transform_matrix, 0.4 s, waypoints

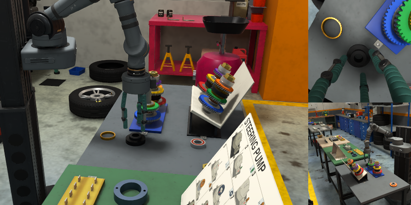R 375 -303 31, -1 0 -100, 45 89 0, 63. Base. Camera 216 -1430 583, 18 91 -38, 98 -19 2
matrix: -0.893 0.450 -0.006 0.375 0.450 0.893 0.004 -0.303 0.007 0.001 -1.000 0.031; gripper: 0.063
base: 0.000 0.000 0.000

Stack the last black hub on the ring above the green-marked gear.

matrix: -0.892 0.451 0.000 0.373 0.451 0.892 -0.002 -0.308 0.000 -0.001 -1.000 0.020
